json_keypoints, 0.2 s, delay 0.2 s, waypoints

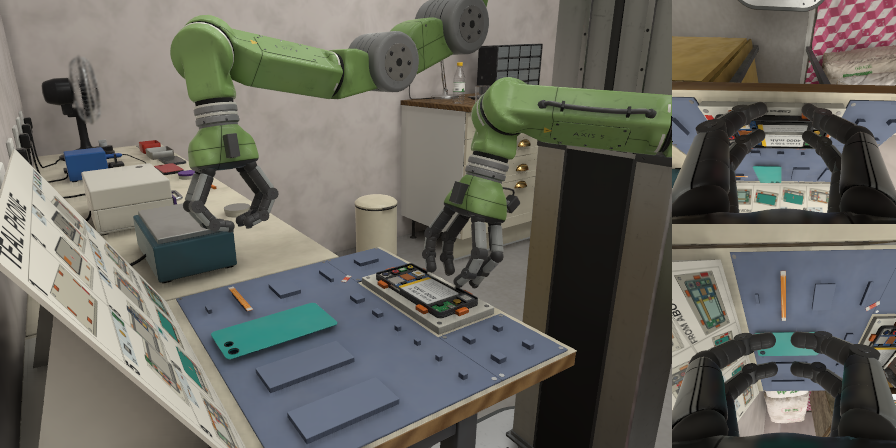R 595 -105 125, 0 20 -98, -100 -2 0, 14, tips 18 -15 130, 18 15 130, -18 14 131, -18 -15 131. L 298 26 35, 34 0 -94, -1 100 0, 38, tips 19 27 146, 18 -27 147, -18 -31 147, -18 31 147. Base. Camera 788 562 359, -45 -84 -32, -88 48 -4
{"right": {"points": [595.4, -129.4, 242.5, 611.8, -104.8, 125.0, 577.8, -105.6, 125.0], "thumb": [18.4, -15.3, 130.3], "index": [18.4, 14.7, 130.3], "middle": [-18.4, 14.5, 130.5], "ring": [-18.4, -15.0, 130.5]}, "left": {"points": [257.2, 25.5, 148.2, 297.8, 54.8, 35.4, 298.3, -2.8, 35.3], "thumb": [18.5, 26.9, 146.4], "index": [18.4, -26.7, 146.6], "middle": [-18.4, -30.7, 147.3], "ring": [-18.4, 31.0, 147.2]}, "base": [0.0, 0.0, 0.000]}

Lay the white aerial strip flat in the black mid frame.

{"right": {"points": [595.1, -129.7, 241.5, 611.2, -105.1, 124.0, 577.9, -105.9, 124.0], "thumb": [18.4, -14.6, 130.8], "index": [18.4, 15.0, 130.4], "middle": [-18.4, 14.7, 130.6], "ring": [-18.4, -14.7, 130.7]}, "left": {"points": [253.1, 25.1, 143.9, 297.7, 54.7, 32.6, 298.0, -3.3, 32.4], "thumb": [18.5, 27.1, 146.4], "index": [18.4, -26.8, 146.9], "middle": [-18.4, 4.3, 132.3], "ring": [-18.4, -6.0, 132.2]}, "base": [0.4, -0.4, 0.000]}
